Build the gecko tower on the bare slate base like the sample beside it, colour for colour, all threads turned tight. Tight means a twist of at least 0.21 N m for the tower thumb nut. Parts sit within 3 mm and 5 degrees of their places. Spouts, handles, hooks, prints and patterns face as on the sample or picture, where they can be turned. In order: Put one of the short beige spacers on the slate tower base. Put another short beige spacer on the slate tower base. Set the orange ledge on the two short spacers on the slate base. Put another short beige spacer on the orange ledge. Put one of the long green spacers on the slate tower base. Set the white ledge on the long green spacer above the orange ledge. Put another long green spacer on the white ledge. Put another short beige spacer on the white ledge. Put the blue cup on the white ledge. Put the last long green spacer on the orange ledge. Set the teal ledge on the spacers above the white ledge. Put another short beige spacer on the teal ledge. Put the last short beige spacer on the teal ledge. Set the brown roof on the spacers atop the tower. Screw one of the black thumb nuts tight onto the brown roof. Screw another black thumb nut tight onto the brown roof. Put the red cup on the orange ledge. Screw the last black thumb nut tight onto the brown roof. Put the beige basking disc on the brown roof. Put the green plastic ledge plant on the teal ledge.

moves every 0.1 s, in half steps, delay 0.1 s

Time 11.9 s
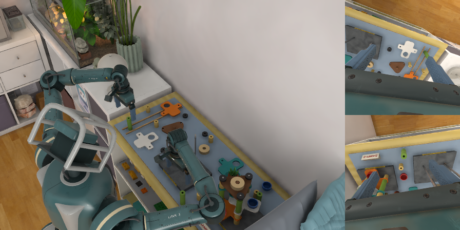C543 R495809496501600500437501577110e522768428 L436784566501600500437501577110e362743572

hold
R492502503496508506500
R482506509491518512500
R474510511487526517500
R470512512488528519500
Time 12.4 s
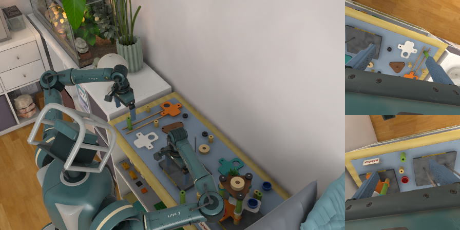C543 R492809497495600496443500582110e522769430 L436784566501600500437501577110e362743572

R470512512488528521500
R470510512491528522500
R470508512491528522500
R471510514491528522500
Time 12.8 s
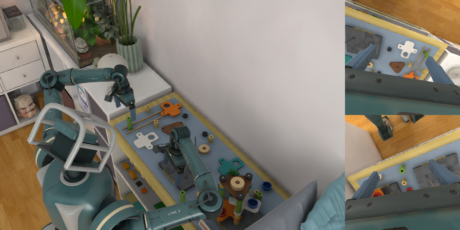C543 R486812499478597490462500593110e521772434 L436784566501600500437501577110e362743572

R471510514493528522500
R473510514495528523500
R473508514497528522500
R471510514497528522500
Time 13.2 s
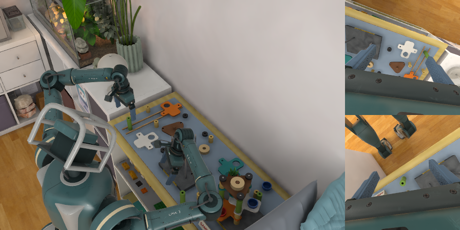C543 R480814502460591492482501598110e521776436 L436784566501600500437501577110e362743572

R478506510498520518500
hold
R498500501
hold
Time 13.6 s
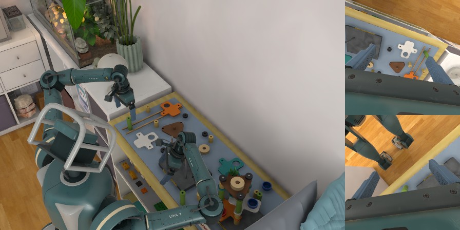C543 R476815504451587496494501600110e521780434 L436784566501600500437501577110e362743572

hold
B500502497
B501506490
B503512481
B505518471
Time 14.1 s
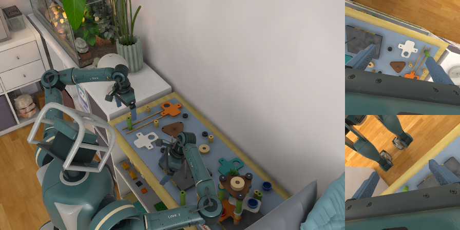C543 R476815504451587497495501600110e520780434 L437784566501600500438500579110e363743573

B506523462
B507527454
B508531448
B509534444
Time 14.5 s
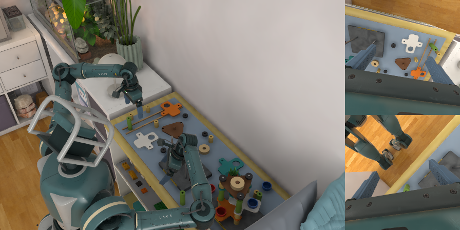C543 R478815504451587503507501600110e514780430 L446784571501600500448500585110e373743585

B510535442
B510535441
B510535441
B509533445
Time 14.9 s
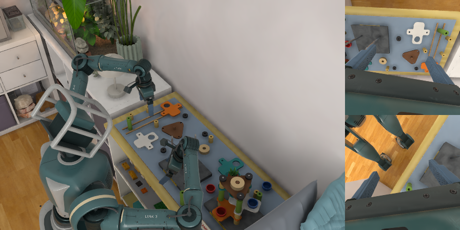C543 R480815504452587512525501597110e503780425 L461784576501600500464500593110e390743602

B508531449
B507528454
B506523461
B505518470
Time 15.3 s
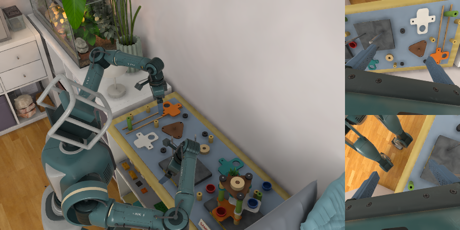C543 R481815504454587519539501592110e492780422 L473784578501600500478501597110e408743615

B503512480
B502506490
hold
hold
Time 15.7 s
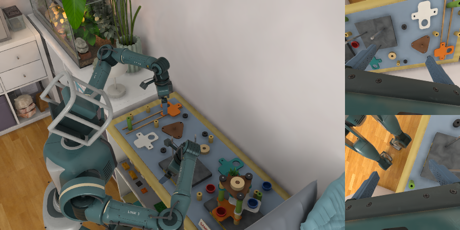C543 R482815504455587521543501590110e487780421 L478784578501600500483501599110e417743619

hold
hold
hold
R504500501500502500500 L499502503500498500500
R519502500501512502500 L496516514498490507500
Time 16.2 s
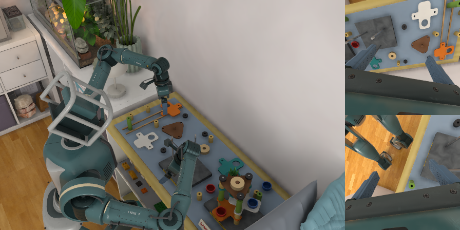C543 R482815504455587521543501590110e488780421 L478784578501600500483501598110e416743619

R535504503504522505460 L492534526498480511460
R546514503505530507460 L489546536497474516460
R547522502505532507460 L488548538495472517460
R543530502505534507460 L487550541493470517460
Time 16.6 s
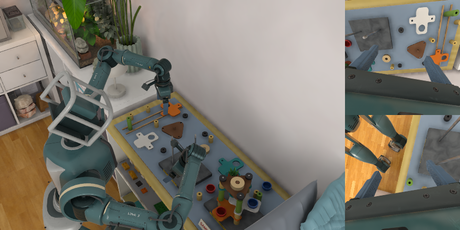C543 R489816505456585529555501583095e487781419 L476791583493600498471500596097e416746621

R541536503506534504460 L487552541493470517460
R539538501506534504461 L487550541493470515460e488522513
R537538502506532506500 L486550539491470516500
R537538502506532504500 L488548538490470514500
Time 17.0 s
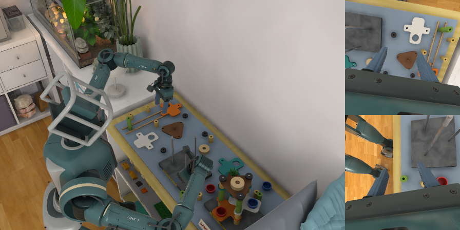C543 R498823505461582542574501567059e485786415 L473801591482598489450501587061e414752624

R537540502508534504500 L489550540488470515500
R535540503508534504500 L489550540488470515500
R535540503508532504500 L488550538488470513500
R537540502507532502500 L488550538488470513500e486540514
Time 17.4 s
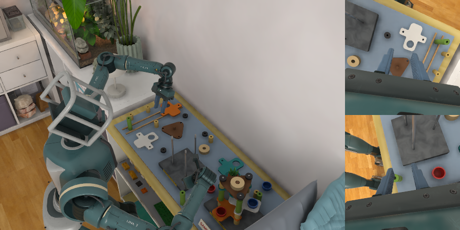C543 R505832506470578555588500547038e483792411 L471812599475594476432501573039e411758627

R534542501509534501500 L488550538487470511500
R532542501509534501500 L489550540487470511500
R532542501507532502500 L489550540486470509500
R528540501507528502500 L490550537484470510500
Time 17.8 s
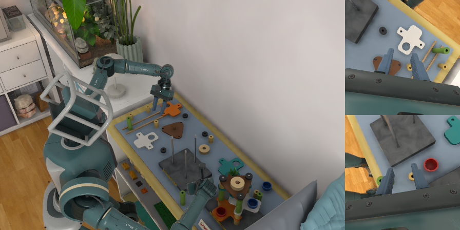C543 R513841506484574565597500524038e480797408 L468823608475588461417501556039e408766629

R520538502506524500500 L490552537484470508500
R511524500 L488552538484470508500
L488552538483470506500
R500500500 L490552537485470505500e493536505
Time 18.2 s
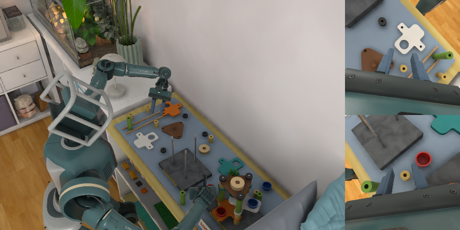C543 R517848506495571570600500507038e478801406 L466834616480581445407501536039e407771631

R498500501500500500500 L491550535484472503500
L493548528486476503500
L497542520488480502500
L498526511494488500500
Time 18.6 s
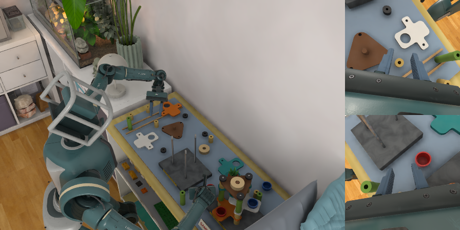C543 R517848506495571570600500507038e478801406 L464844623490573432401501516039e406778631

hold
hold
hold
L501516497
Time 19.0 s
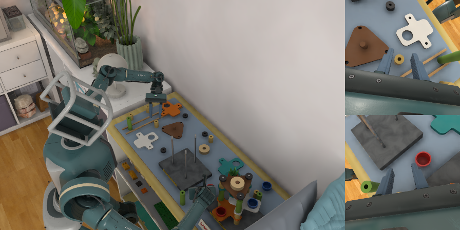C543 R517848506495571570600500507038e478801406 L464848625494571430401501510039e407780631

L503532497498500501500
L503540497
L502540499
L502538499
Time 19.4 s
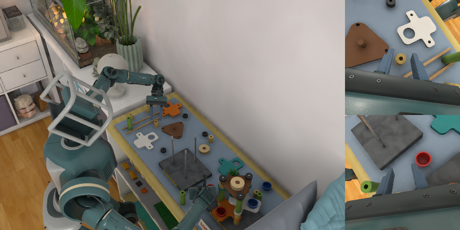C543 R517848506495571570600500507038e478801406 L464853624493570429401501510039e410782630

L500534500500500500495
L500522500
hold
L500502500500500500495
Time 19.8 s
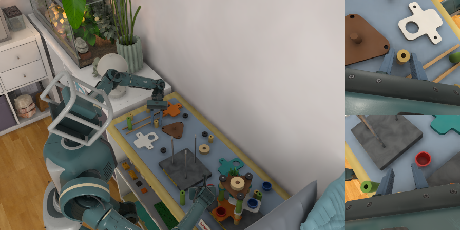C543 R517848506495571570600500507038e478801406 L464860624493570429401501510034e413785629

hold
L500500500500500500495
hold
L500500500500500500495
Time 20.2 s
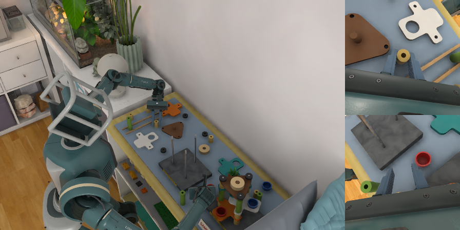C543 R517848506495571570600500507038e478801406 L465860624493570429401501510024e413785629

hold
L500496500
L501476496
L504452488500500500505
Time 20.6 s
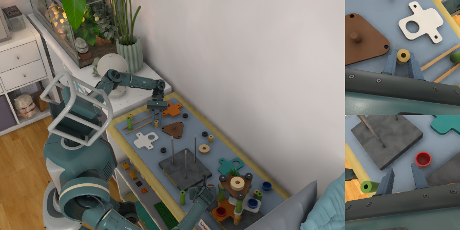C543 R517848506495571570600500507038e478801406 L465860624493570429401501510023e413785629

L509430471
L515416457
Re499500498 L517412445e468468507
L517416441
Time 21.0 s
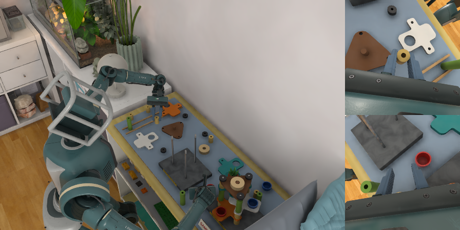C543 R517848506495571570600500507038e478801406 L466846619493570429401501511023e406780631

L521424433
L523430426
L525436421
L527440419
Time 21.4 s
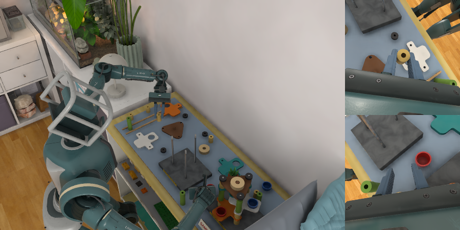C543 R517848506495571570600500507038e478801406 L470830604493570429401501511023e403775631

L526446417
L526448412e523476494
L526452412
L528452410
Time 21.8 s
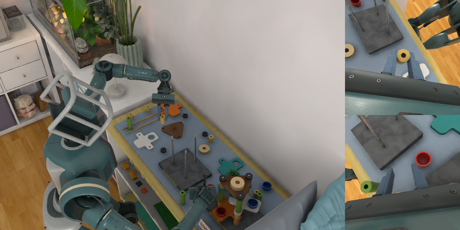C543 R517848506495571570600500507038e478801406 L476818587493570429401501511023e406772631

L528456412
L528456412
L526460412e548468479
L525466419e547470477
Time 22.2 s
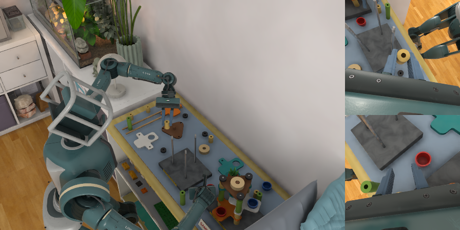C543 R517848506495571570600500507038e478801406 L482808567492570429401500511023e415767628

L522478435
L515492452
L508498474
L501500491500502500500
